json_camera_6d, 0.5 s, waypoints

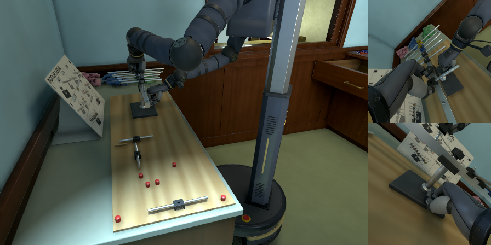R -174 -82 1256, -33 88 33, -90 -19 -39, 0, tips 34 68 99, 20 42 63, 5 40 64, -10 37 58, -22 37 54. L -190 -192 1090, 0 89 46, 25 44 -86, 8, tips 16 -30 124, 15 -62 125, 7 -45 63, -10 -43 56, -22 -41 51. Base. Camera 1298, -1 -89 -46
{"right": {"position": [-0.174, -0.082, 1.256], "rotation": [0.277, 0.427, -0.861, -0.902, -0.193, -0.386], "gripper": 0.000, "thumb": [0.034, 0.068, 0.099], "index": [0.020, 0.042, 0.063], "middle": [0.005, 0.040, 0.064], "ring": [-0.010, 0.037, 0.058], "little": [-0.022, 0.037, 0.054]}, "left": {"position": [-0.190, -0.192, 1.090], "rotation": [0.967, -0.119, 0.224, 0.254, 0.441, -0.861], "gripper": 0.008, "thumb": [0.016, -0.030, 0.124], "index": [0.015, -0.062, 0.125], "middle": [0.007, -0.045, 0.063], "ring": [-0.010, -0.043, 0.056], "little": [-0.022, -0.041, 0.051]}, "base": [0.000, 0.000, 0.000]}

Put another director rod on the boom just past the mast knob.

{"right": {"position": [-0.171, -0.070, 1.267], "rotation": [0.274, 0.442, -0.854, -0.907, -0.178, -0.383], "gripper": 0.000, "thumb": [0.032, 0.058, 0.107], "index": [0.020, 0.042, 0.064], "middle": [0.005, 0.040, 0.064], "ring": [-0.010, 0.037, 0.058], "little": [-0.022, 0.037, 0.055]}, "left": {"position": [-0.191, -0.185, 1.093], "rotation": [0.967, -0.128, 0.219, 0.253, 0.442, -0.861], "gripper": 0.000, "thumb": [0.017, -0.044, 0.120], "index": [0.017, -0.049, 0.120], "middle": [0.007, -0.045, 0.063], "ring": [-0.010, -0.042, 0.056], "little": [-0.021, -0.041, 0.051]}, "base": [0.000, 0.000, 0.000]}
